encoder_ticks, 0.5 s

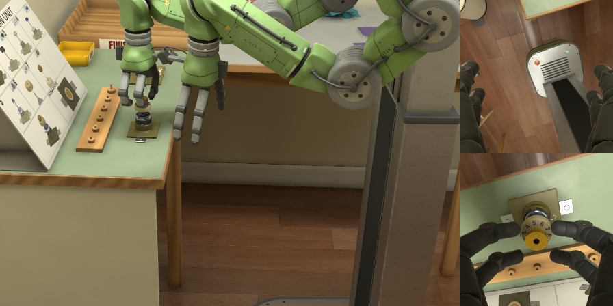R joints -11 -14 63 61 124 143 60, 485 -119 71, 0 0 -100, 26 96 0, 31, tips 18 -23 130, 18 23 131, -18 23 131, -18 -23 131. L joints -13 -57 88 89 115 159 -164, 344 118 147, 4 -8 -100, -34 -94 6, 126, tips 18 74 147, 18 -74 147, -18 -74 147, -18 74 147. Torso joints 748. Base. Camera 329 1454 795, -3 -88 -48, -100 2 2
1923,1894,2770,2738,3454,3678,2730,31,18,-23,130,18,23,131,-18,23,131,-18,-23,131,1899,1403,3047,3060,3354,3857,178,126,18,74,147,18,-74,147,-18,-74,147,-18,74,147,748,0,0,2048

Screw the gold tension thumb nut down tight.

1911,1857,2877,2627,3512,3600,2062,30,18,-23,130,18,22,131,-18,23,131,-18,-23,130,1898,1403,3047,3060,3354,3857,178,126,18,74,147,18,-74,147,-18,-74,147,-18,74,147,748,0,0,2048
